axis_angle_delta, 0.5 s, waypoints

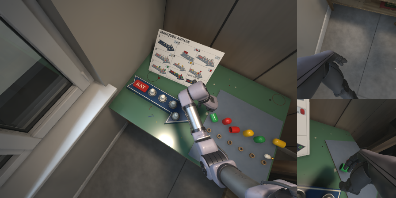R 379 -403 942, -11 6 -99, -28 -96 -2, 36, tips 15 21 124, 23 72 126, 5 73 126, -11 40 66, -27 38 59. L -168 256 660, -79 -9 -61, -61 -3 79, 96, tips 15 12 123, 26 -105 124, 5 -106 125, -16 -106 122, -40 -102 103. Base. Camera 214 -15 1733, 35 -10 -93, -27 -96 0

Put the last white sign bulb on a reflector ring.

right position: -15.2 -12.1 -1.3; rotation: 0.10 0.35 0.93 33.6; thumb: 0.0 0.1 0.0; index: 0.0 0.0 0.0; middle: 0.0 0.0 0.0; ring: 0.0 0.0 0.0; little: 0.0 0.0 -0.1
left position: 0.0 0.0 0.0; rotation: 0.25 0.03 -0.97 0.2; thumb: 0.0 0.0 0.0; index: 0.0 0.0 0.0; middle: 0.0 0.0 0.0
base: 0.0 0.0 0.0
